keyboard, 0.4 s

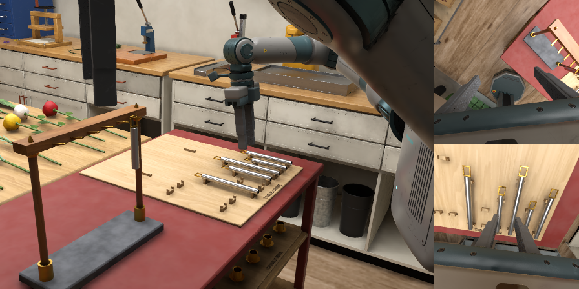R 105 445 1220, 14 99 -10, 50 2 87, 38. L -144 132 564, 0 100 0, -35 0 94, 128. Base. Camera 550, 2 35 94, 100 -5 0

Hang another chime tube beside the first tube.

R> d36 f30 w35 k4 l7
